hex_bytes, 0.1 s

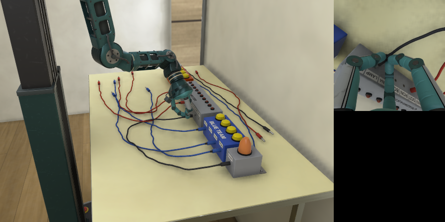R 73 591 1147, 21 98 5, -44 5 90, 4, tips 0 -17 152, 5 3 150, -7 4 149. Base. Camera 1417, 0 45 89, 100 1 0

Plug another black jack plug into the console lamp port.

7CD7FC80680E7A9806D2A8008147F37ED7F37E680F7F27EC800800800
